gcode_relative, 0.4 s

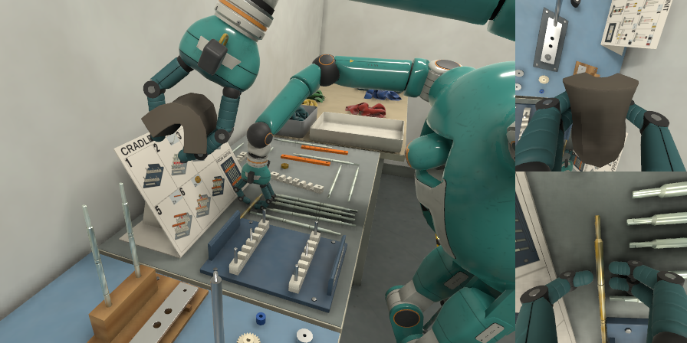R 582 -107 2, 8 -3 -100, -95 30 -9, 20, tips 0 -19 129, 12 18 131, -12 18 131. L 615 410 408, 51 10 -86, 86 -2 51, 23, tips 0 21 146, 12 -20 147, -12 -19 147. Base. Camera 476 787 554, 9 -90 -43, -99 -11 1

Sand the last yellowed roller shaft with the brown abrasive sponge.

T1 G91 G1 X-0.9 Y0.2 Z-1.4 A0.8 B2.9 C-0.1 S19.4
T2 G91 G1 X0.0 Y0.0 Z0.0 A0.0 B0.0 C0.0 S20.0
